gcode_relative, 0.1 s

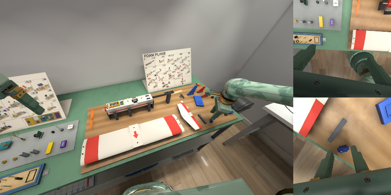R 418 -443 81, 0 0 -100, 87 -49 0, 38. L 365 342 330, 0 0 -100, 0 -100 0, 110. Base. Head -8 46. Camera 150 -11 565, 69 -10 -72, -14 -99 0

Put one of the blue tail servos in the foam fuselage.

T1 G91 G1 X-2.2 Y-3.0 Z-2.3
